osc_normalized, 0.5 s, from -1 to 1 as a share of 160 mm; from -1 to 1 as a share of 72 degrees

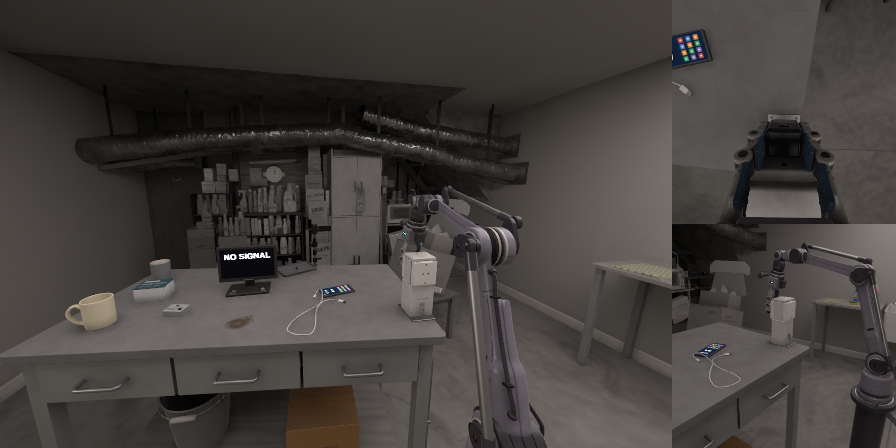R 302 -443 175, 14 -13 -98, -70 -71 0, 39. Camera 54 404 465, 57 -80 -17, -82 -58 0

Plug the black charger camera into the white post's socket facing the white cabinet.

[0.030, -0.028, 0.000, -0.009, -0.009, -0.001, -0.01]
